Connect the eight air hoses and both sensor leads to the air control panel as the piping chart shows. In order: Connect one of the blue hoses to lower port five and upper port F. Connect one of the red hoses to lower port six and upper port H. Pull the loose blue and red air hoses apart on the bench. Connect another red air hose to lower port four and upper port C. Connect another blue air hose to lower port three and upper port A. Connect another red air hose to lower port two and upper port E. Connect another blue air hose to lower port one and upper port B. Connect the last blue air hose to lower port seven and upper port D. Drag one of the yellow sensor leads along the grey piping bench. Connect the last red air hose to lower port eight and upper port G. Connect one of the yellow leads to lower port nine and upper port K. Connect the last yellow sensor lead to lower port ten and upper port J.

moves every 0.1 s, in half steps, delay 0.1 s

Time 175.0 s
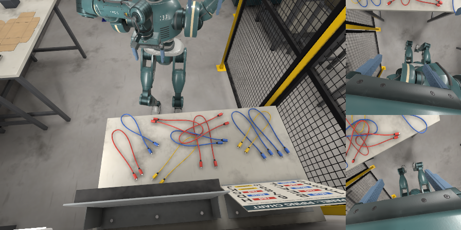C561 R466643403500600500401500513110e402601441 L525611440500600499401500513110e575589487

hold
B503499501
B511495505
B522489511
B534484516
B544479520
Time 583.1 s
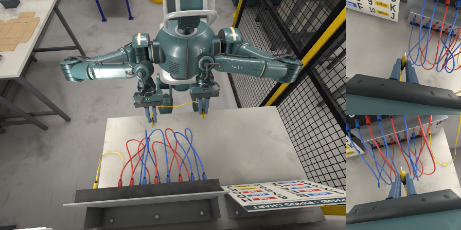C561 R470662333505587450400501491014e394627374 L526663342505588452401500490014e598622364

R494498502500500502500
hold
hold
hold
hold
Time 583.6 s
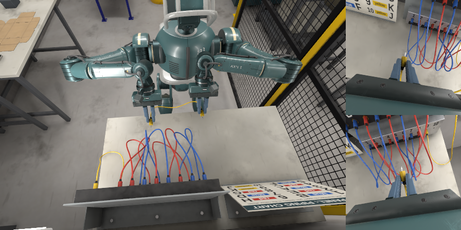C561 R469662333504587450400500492014e393626374 L526662342505588452400500491014e597621364

L500498500
B500499500
B500495500
B500490500
B500484500
B501480500
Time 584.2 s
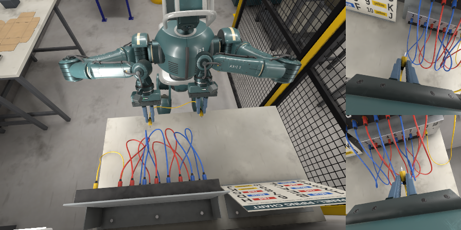C561 R467662333504587450400500492014e391626374 L524662342504588452400500491014e595621364

B501475500
B501471500
B500468500
B500466500
B501463499
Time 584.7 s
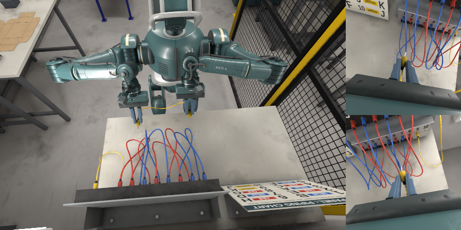C561 R454662331504587450400500492014e378626373 L510662340505588452400500491014e581621363

B501462499
B501462500
B501462500
B501463500
B501465500
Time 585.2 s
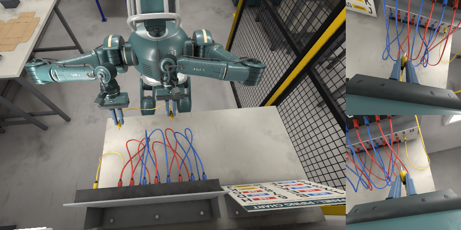C561 R434662330504587450400500492014e358626371 L491662339505588452400500491014e562621361

B500468500
B500471500
B500475500
B501479500
B501484500
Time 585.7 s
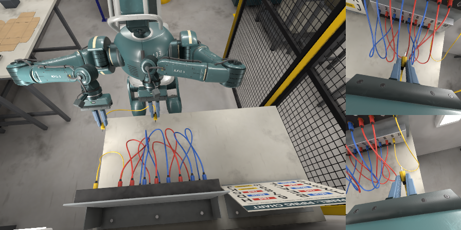C561 R417662329504587450400500492014e342626370 L474662337505588452400500491014e545621360

B500489500
B500494500
L502500502
hold
hold
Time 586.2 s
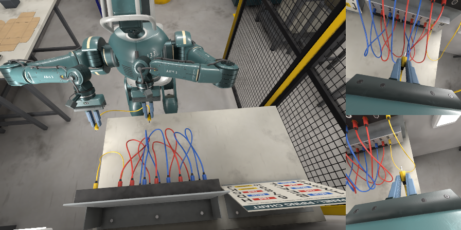C561 R412662328504587450400500492014e337627370 L469662337505588452400500491014e540621359

hold
hold
hold
R498502498500500498500 L496500496
R491516485501500490500 L482498475500500502500
R482532467502500476500 L463498449500500506500
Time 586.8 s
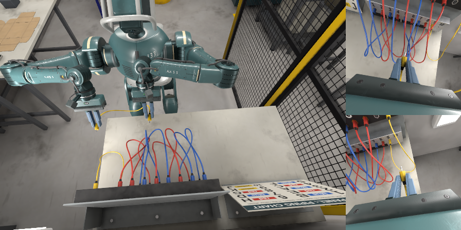C561 R412662328504587450400500492014e337627370 L469662337504588452400500491014e540621359

R468542440505500460500 L449496428499500508500
R454540417505500450500 L441496418497500510500
R444538404504500444500 L440494416497500510500
R442542402502500440500 L440494416497502510500
R450562414502500436500 L440494414497502510500
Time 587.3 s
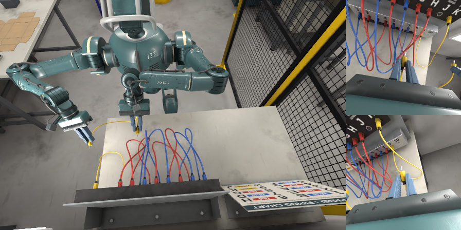C561 R404672311534582454407535492014e326641382 L457661319499588452401494490014e530624354

R461584429504500434500 L440494414497500512500e443506486
R478600446504502438500 L442496416497500510500
R491602455504502444500 L441494418497500510500
R516590447501502462500 L441496418497500510500
R541570433499502482500e541544433 L443498418497500510500
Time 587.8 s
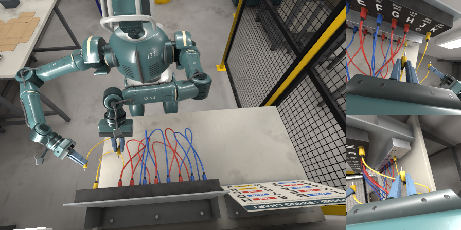C561 R395693294573554457439579495014e324654386 L442660297492587451402485491014e514627350

R567546434e547526427 L455514427497500508500
R580526445e549516431 L470530440498500506500
R585514460e546510441 L485538457498500504500
R586506472e544506449 L494538472
R569504481e535500460 L499530484
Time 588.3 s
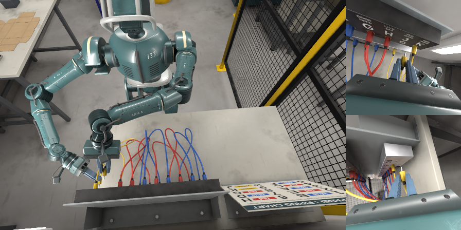C561 R411705280577547456446584495014e335662369 L433665280487586450402480491014e499632349

R549502487e526498472 L499522490
R528502494 L500512494
R516500497 L500506498
R506500498
hold
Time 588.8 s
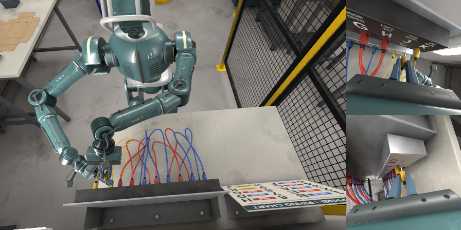C561 R423706277576547456445584495014e341662362 L432671277487585450403480491014e498635349

hold
hold
hold
hold
hold
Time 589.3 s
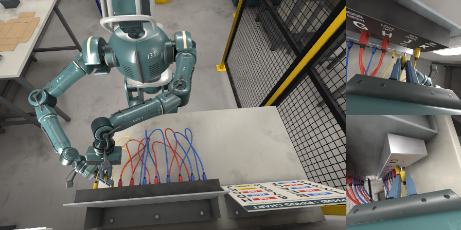C561 R423706276576547456445584495014e341662362 L432671277487585450403479491014e498635349

R498500500 L500500498
R490504497500500498500 L508500495500502502500
R482506493500502498500 L513498491
R485504489 L513498487
R495500488 L505500488502500500500
R501500484 L501500484
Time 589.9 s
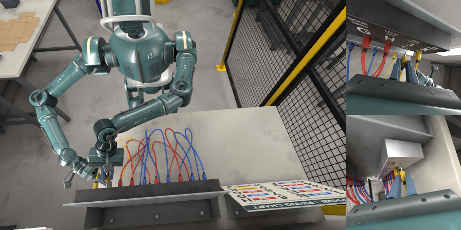C561 R421707275577547456446584496014e341663363 L435670275485585450403479492014e500635349

R503500482 L501500482498500500500
R501498488498502500500
L502500496
hold
hold
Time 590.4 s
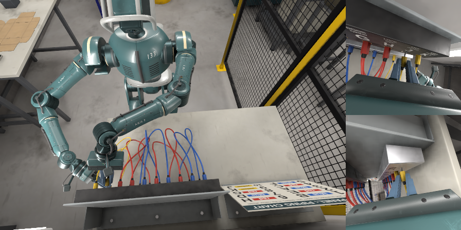C561 R421707272576547455446584496014e343664361 L435671272485585450403479492014e497636349

R499498486498502500500 L503500486498498500500
R498496474496504500500 L504500474496496500500
R498496470496506498500 L506498468
R496494472494508498500 L509498462492496499500
R496494474 L509498460
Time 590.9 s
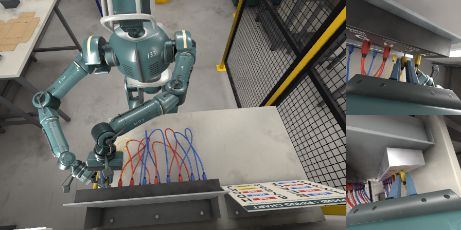C561 R421707271576547455446584496014e344665360 L435670272486586451403479491014e495636349

R496496476494506500500 L511500461488496499500
R496496476494506504500 L511502459488496495500
R495494478495506508500 L511502459489496491500
R496494476496506502500 L511504459490496497500
R496494476495506492500 L511504459489498507500
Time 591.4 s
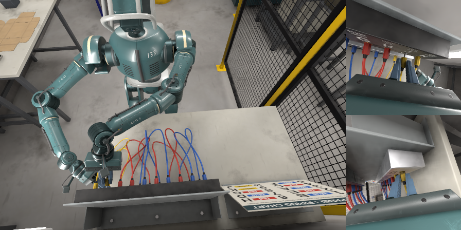C561 R421707270573549453442581496014e345663359 L435669272490586451402483490014e491635350

R496494476495506490500
hold
hold
hold
L509512460490496501500
L509514460
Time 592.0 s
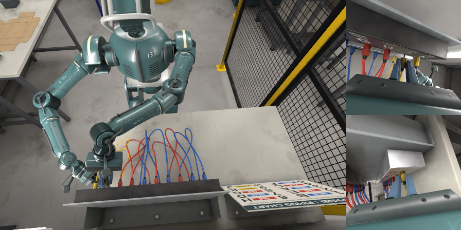C561 R421707270575546453446584496014e345665360 L435669271487586450403480490014e493636350

L509516460490498493500
L509516460493498487500
L509514460492496495500
L509512462491498509500
hold
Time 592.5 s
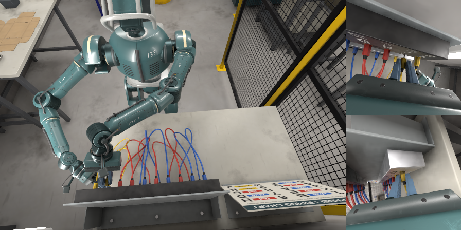C561 R421707270575546453446584496014e345665360 L435669271492586450402484489014e490635350

L509512462492498505500
hold
hold
R499498490498502498500 L505506482496500502500e514494499
R500500504500500498500 L500502502500500500500
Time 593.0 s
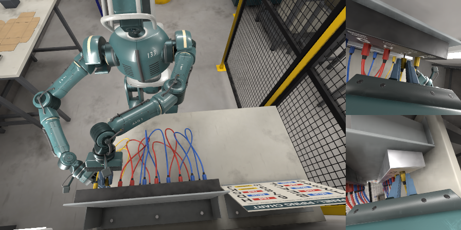C561 R421707270575546453446584496014e345665360 L435669271487585449403480490014e493636350

R500500506 L500500506500500500500
hold
hold
hold
hold
hold
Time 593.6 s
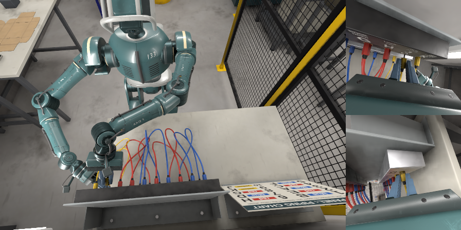C561 R421707270575546452446584496014e343665361 L435669272487585449403479490014e496635349

L498498504
hold
hold
hold
L499502512
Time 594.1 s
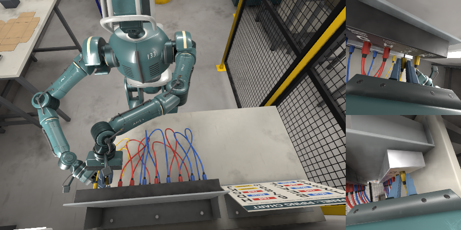C561 R421707270575546452446584496014e344665361 L435669272487585449403479490014e496634349

L496506524502502500500
L496506526
L493502522502502502500
L493500516
L495498510500502500500
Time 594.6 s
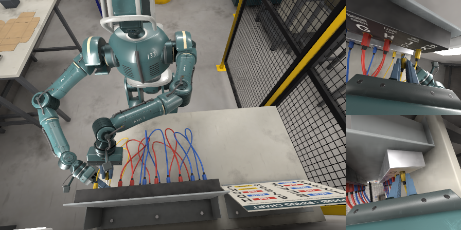C561 R421707270575546452446584496014e344665361 L433670277486586450403479491014e499635349

L498498506
hold
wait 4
L502500500
hold
hold
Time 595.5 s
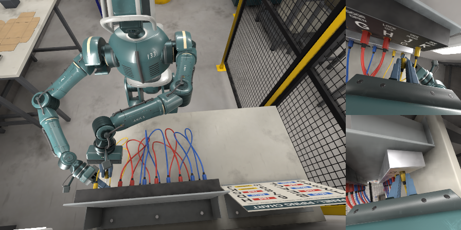C561 R421707270575546452446584496014e344665361 L433670278486586450403479492014e500635349

L500498500
hold
L500498498498500500500
L507500486482496499500
L512502475470494498500
L510502477476496498500
L505500482490498499500
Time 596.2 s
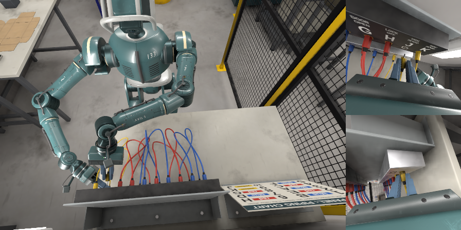C561 R421707270575546452446584496014e344665361 L435671274488580441403479492014e502635348

L503500486
L501500484
L501502478498498500500
L504502472496496500500
L506502472494496500500
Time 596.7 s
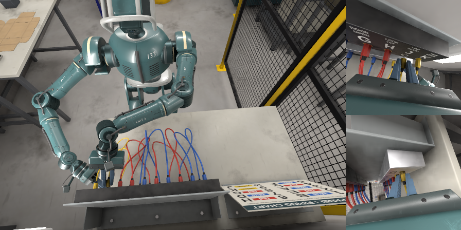C561 R421707270575546452446584496014e344665361 L435671270489577437403479492014e501636348

L506504474494496500500
L506504476
L505504480
L505504478494498494500
L507504478495498492500
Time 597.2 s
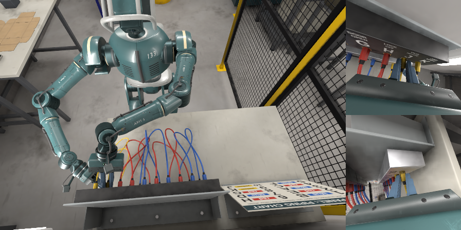C561 R421707270575546452446584496014e344665361 L436671268490576436403479490014e498637349

L508504476494498498500
L508504476494498506500
L508504476493498508500e508502497
Le502498498
hold
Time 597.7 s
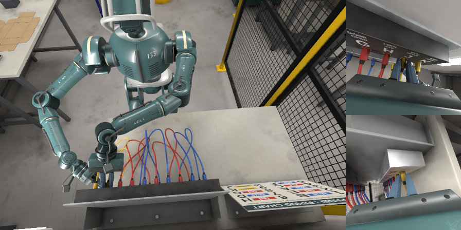C561 R421707270575546452446584496014e344665361 L436671268490576436403480490014e498637349

hold
L503502490496498500500
L500500502498500500500
R500500504 L500498506500500500500
hold
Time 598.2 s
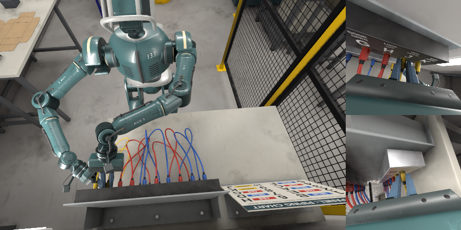C561 R421707270575546452446584496014e343665361 L436671268490576435403479490014e499636349

hold
R500500504500500500514 L500498506500500500514
hold
L500498504
hold
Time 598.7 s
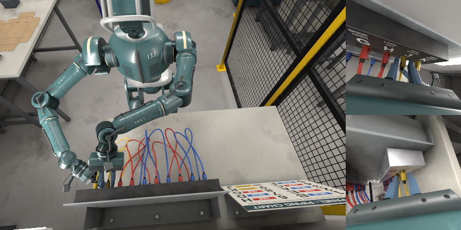C561 R421706271575545452446584496028e343665361 L436671269490576435403479490028e500636349

R498500502 L500500502
R487492515e485484509 L501490520
R470482528 L503478540
R447470537 L510464557502500500500
R429466541502500502500 L522456566504500498500
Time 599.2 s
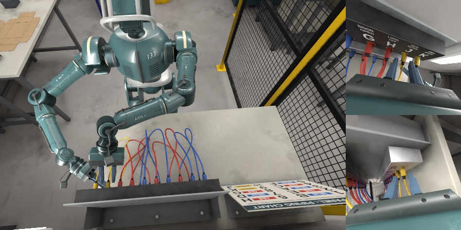C561 R417704275575546452446584496028e340662364 L436668274490576435403479490028e503634349

R419460545501498508500 L548450565510502495500
R421458549503496516500 L574452561517502491500e565460512
R432466556505494538500 L592466560519502489500e579466517
R444474562508492561500 L600484563519502489500e585480520
R448478565509492573500 L604494565521502489500e591490524
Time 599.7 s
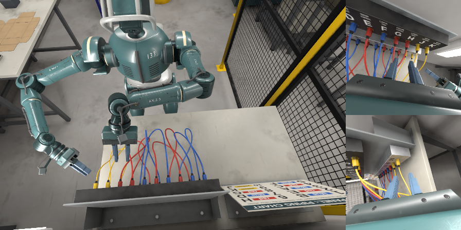C561 R397695288566561456431572496028e328653378 L452657291494583444402486490028e519625351

R448478565511492577500 L606494565521500489500
R446474564509492577500 L604494565519500489500
R448474563509494573500 L602494565519502489500
R456478551508496561500 L590492558519502491500
R468482536507496545500 L575490547517502491500
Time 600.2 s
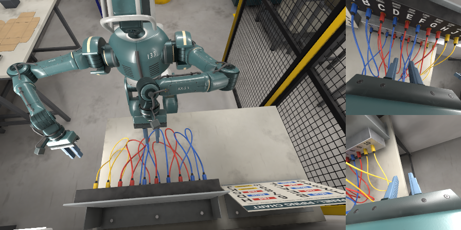C561 R384688304517592464401516494028e325641382 L478655308500591459401495490028e541624359

R481490519504496524500e504482496 L552492532
L533496520506500496500
R500500500500500502500 L517498511506500498500
L510498505504500498500
L504498502
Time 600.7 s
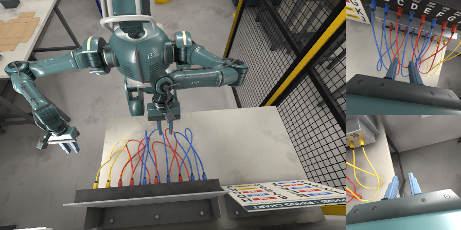C561 R380686308503594466400501492028e326638381 L488654315503594466400499490028e550625364

hold
L500500500
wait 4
R502500500 L500502498
hold
hold
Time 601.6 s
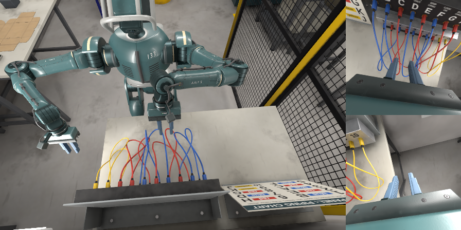C561 R381686308503594466400501492028e326638381 L488654315503594466400500490028e550624364

hold
hold
hold
hold
hold
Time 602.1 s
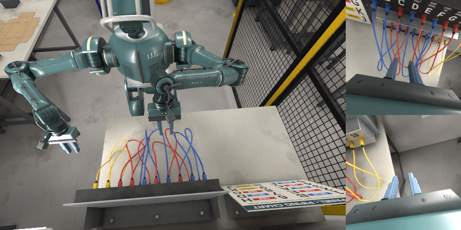C561 R381686308503594466400501492028e326638381 L488654315503594466400500490028e550625364

hold
hold
hold
hold
hold
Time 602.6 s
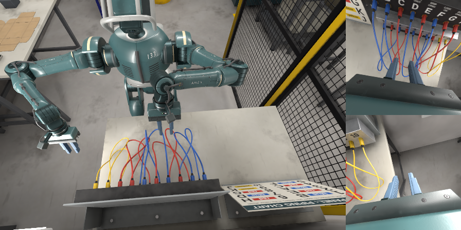C561 R381686308503594466400501492028e326638381 L488654315503594466400500490028e550625364

done
